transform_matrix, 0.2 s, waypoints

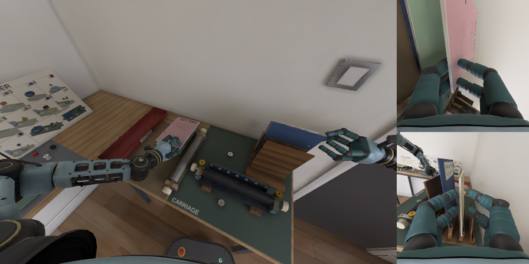R 491 -377 220, 23 97 -1, 96 -22 17, 17, tips 18 -17 131, 19 17 131, -19 17 131, -19 -17 131. L 516 176 79, 88 -33 -35, 37 2 93, 0, tips 18 -2 127, 19 -17 135, -19 -17 134, -19 -5 120. Base. Camera 132 12 586, 67 11 -74, 16 -99 0
right matrix: -0.166 0.959 0.229 0.491 0.046 -0.224 0.974 -0.377 0.985 0.172 -0.007 0.220; gripper: 0.017; thumb: 0.018 -0.017 0.131; index: 0.019 0.017 0.131; middle: -0.019 0.017 0.131; ring: -0.019 -0.017 0.131
left matrix: 0.301 0.371 0.878 0.516 0.944 0.017 -0.330 0.176 -0.137 0.928 -0.346 0.079; gripper: 0.000; thumb: 0.018 -0.002 0.127; index: 0.019 -0.017 0.135; middle: -0.019 -0.017 0.134; ring: -0.019 -0.005 0.120
base: 0.000 0.000 0.000

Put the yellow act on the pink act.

right matrix: -0.164 0.960 0.226 0.493 0.051 -0.221 0.974 -0.346 0.985 0.171 -0.012 0.220; ring: -0.019 -0.018 0.131
left matrix: 0.316 0.336 0.887 0.518 0.937 0.037 -0.348 0.186 -0.150 0.941 -0.303 0.071; thumb: 0.018 -0.005 0.125; index: 0.019 -0.009 0.133; middle: -0.019 -0.004 0.130; ring: -0.019 -0.014 0.113
